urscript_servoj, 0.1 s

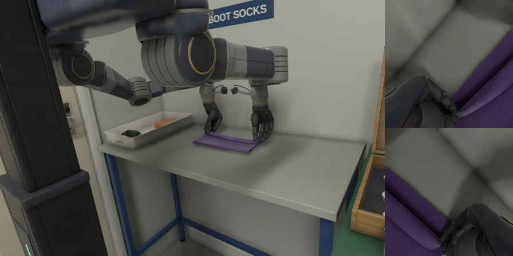R joints 2 79 -95 29 88 -74 20, 611 -72 26, -54 -8 -84, 83 12 -54, 0, tips 14 37 125, 20 51 126, 4 49 126, -13 48 122, -28 50 110. L joints 11 68 -60 37 53 -85 12, 609 150 27, -53 8 -84, -83 12 54, 2, tips 16 -35 126, 22 -53 126, 3 -51 126, -13 -48 122, -28 -50 109. Torso joints 608. Base. Camera -247 -522 384, 71 64 -29, 64 -76 -11
servoj([0.0315, 1.3870, -1.6626, 0.5068, 1.5312, -1.2932, 0.3523]) # right
rq_move(255) # right
set_thumb([0.014, 0.037, 0.125]) # right
set_index([0.020, 0.051, 0.126]) # right
set_middle([0.004, 0.049, 0.126]) # right
set_ring([-0.013, 0.048, 0.122]) # right
set_little([-0.028, 0.050, 0.110]) # right
servoj([0.1965, 1.1939, -1.0534, 0.6473, 0.9202, -1.4771, 0.2136]) # left
rq_move(251) # left
set_thumb([0.016, -0.035, 0.126]) # left
set_index([0.022, -0.053, 0.126]) # left
set_middle([0.003, -0.051, 0.126]) # left
set_ring([-0.013, -0.048, 0.122]) # left
set_little([-0.028, -0.050, 0.109]) # left
set_torso([0.608])
set_base([0.000, 0.000, 0.0000])

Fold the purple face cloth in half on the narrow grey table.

servoj([0.0861, 1.3937, -1.6766, 0.6135, 1.4973, -1.2416, 0.4140]) # right
rq_move(181) # right
set_thumb([0.015, 0.020, 0.125]) # right
set_index([0.021, 0.073, 0.126]) # right
set_middle([0.003, 0.070, 0.126]) # right
set_ring([-0.014, 0.076, 0.123]) # right
set_little([-0.028, 0.073, 0.111]) # right
servoj([0.2409, 1.1667, -1.0586, 0.7365, 0.8939, -1.4462, 0.2441]) # left
rq_move(178) # left
set_thumb([0.015, -0.020, 0.125]) # left
set_index([0.021, -0.074, 0.126]) # left
set_middle([0.004, -0.072, 0.126]) # left
set_ring([-0.013, -0.074, 0.122]) # left
set_little([-0.029, -0.074, 0.110]) # left
set_base([0.000, 0.000, 0.0001])
